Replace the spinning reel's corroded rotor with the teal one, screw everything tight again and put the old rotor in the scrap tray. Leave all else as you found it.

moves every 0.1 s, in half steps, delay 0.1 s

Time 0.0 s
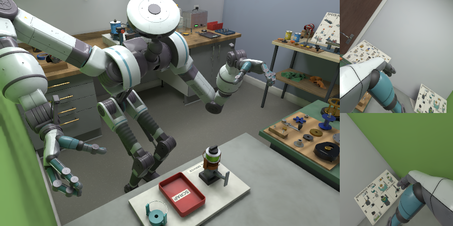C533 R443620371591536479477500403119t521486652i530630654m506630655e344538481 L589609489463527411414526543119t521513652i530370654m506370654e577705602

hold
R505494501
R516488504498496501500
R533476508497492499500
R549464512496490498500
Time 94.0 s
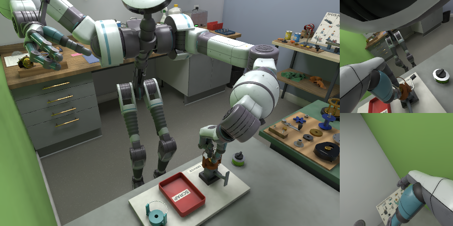C533 R434551407589538474479481404119t521486652i530630654m506630655e334501537 L536649413501600499566499425000t519458654i525432655m509445587e598587489

L505524497500392500500e576512575
L506524499499388503500e581508587
L506524499498392504500e576500594
Re502492499 L507524500498398504500e565490587
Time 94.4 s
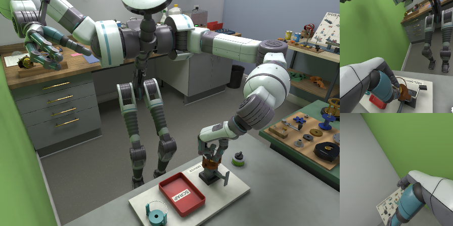C533 R434551407589538474479481404119t521486652i530630654m506630655e334501537 L537648413502600500600498494000t517457653i525434654m509445587e613585505

L507524500498408504500e552482574
L507524503499420503500e539476560
L505524504499426503500e527466549
L504524502498430501500e518458538
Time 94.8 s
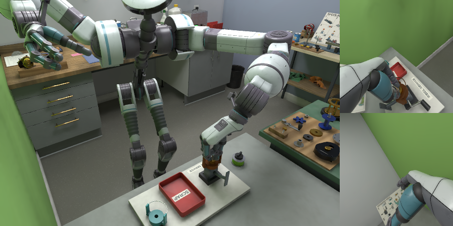C533 R434551407589538473479481404119t521486652i530630654m506630655e334501537 L537648412501600500585499553000t516457653i525433654m509445587e620577517

L505524504498436501500e510456524
L503524505500442500500e502456515
Re498506501 L503524505500444500500e502480508
L502526503502442499500e509520506
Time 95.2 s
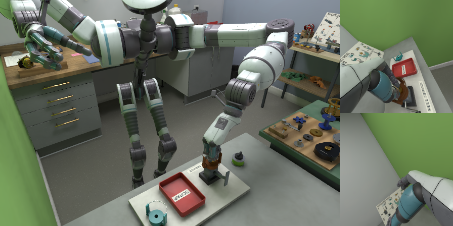C533 R434552407589538474479481404119t521486652i530630654m506630655e334502537 L538648413501600499554500584000t516456653i525433655m509445587e621568521

L502526503502436499500e508558502
L502526503500432500500e506578494
L502524503500430500500e497570483
L500524504502422499500e484540465
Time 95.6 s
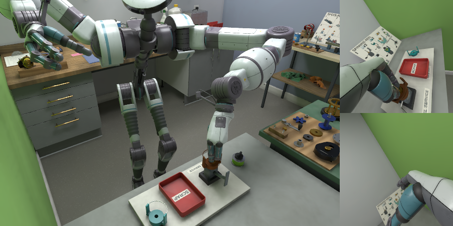C533 R434552407589538474479481404119t521486652i530630654m506630655e334501537 L538648413500600499508501600000t517456653i525432655m509445587e622579520

L499526505502412499500e469518446
L498526504502402499500e451512424
L498526504503396498500m500500499e439512411
L498524504503406498500t502499500i500502500e437514416
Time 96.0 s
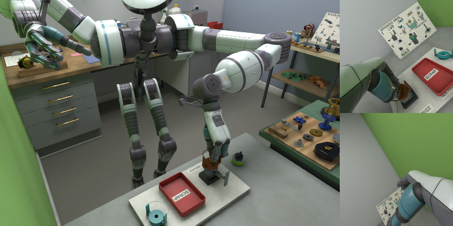C533 R434551407589538473479481404119t521486652i530630654m506630655e334501537 L538648413499600498442501582000t517455653i525432655m509445586e614581507

L495524503503426498500t500501500i500501500m500500501e443518429
L497512502505450497500i500499500m500500501e462510453
L498494504505474497500t501501500e476498472
L497488502503504498500t501502500i500498500
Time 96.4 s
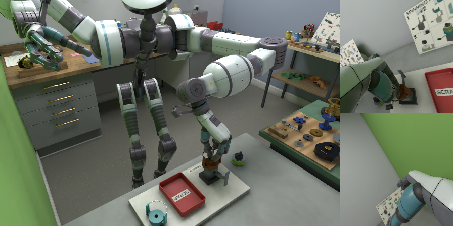C533 R434552407589538474479482404119t521486652i530630654m506630655e334502537 L538648413500600499416500554000t516456653i525431655m509445587e607582498

L498488501502534499500t501502500i500498500
L501494502500564500500t500504500i499497499e540490550
L503498501501590502500t500502500i499497499
L502500499499604503500e563498588
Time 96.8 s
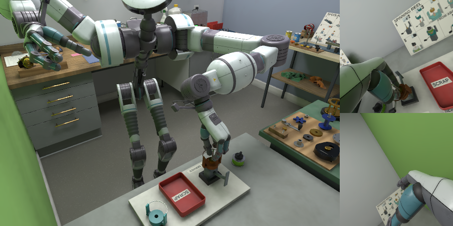C533 R434551407589538474479481404119t521486652i530630654m506630655e334501537 L537646413502600501446500584002t517460653i525428654m509445587e614580507

L503502498499602503500t502500500i500498500m500500502
L502498499499594503500t503500500i500498501m500500503e542488568
L502498499499582505500t504499501m500501504e531486554
L500498500499572505500t503499500m500500503
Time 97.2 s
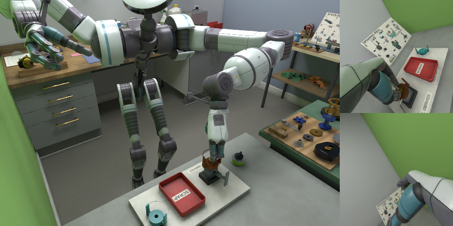C533 R434552407589538474479481404119t521486652i530630654m506630655e334502537 L538647413502600501513499599004t519459653i524425655m509446590e622578520

L500498500500568504500m500500503
L501496497500566504500t501500500e506506510
Re503494498 L501498497500564504500i499500500
L501498497500564504500
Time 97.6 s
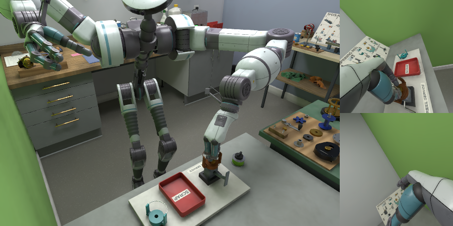C533 R434552407589538474479482404119t521486652i530630654m506630655e334502537 L538647413502600500558499581003t521459653i524425655m509446593e624579523

L499498498499566503500e492522484
L498504501501568502500
L499498498503570501500e478532460
L499500498503578501500
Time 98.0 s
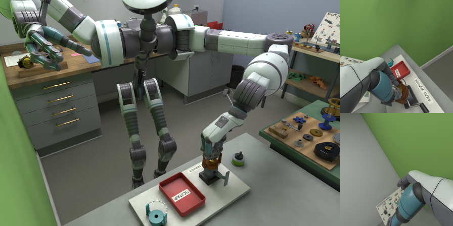C533 R434552407589538474479481404119t521486652i530630654m506630655e334501537 L538646413501600499590499543003t521459653i524425655m509446593e621585517

L499500498503588501500e457530433
L497500499503596501500
L497498499503602501500e432512412
L496500500504608500500
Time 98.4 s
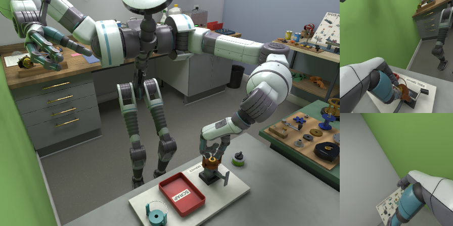C533 R434552407589538473479481404119t521486652i530630654m506630655e335501537 L538646413500600498597500475003t521459653i524425655m509446593e611590503

L496500500503612498500e416494408
L497502502502608496500
L498500501502586496500e435476439
L498508501504562495500t500497500i500503500e451464457
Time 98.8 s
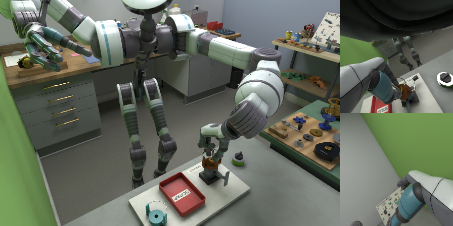C533 R434552407589538474479482404119t521486652i530630654m506630655e334501537 L537647413499600499553500415003t521459653i524425655m509446593e596589487

L500520500502532496500t500494500i501506500e471478476
L500528500e489500490
L503522501t500499499i500502499e498506497
L503524501502500499500t501496498i501504498m500500498
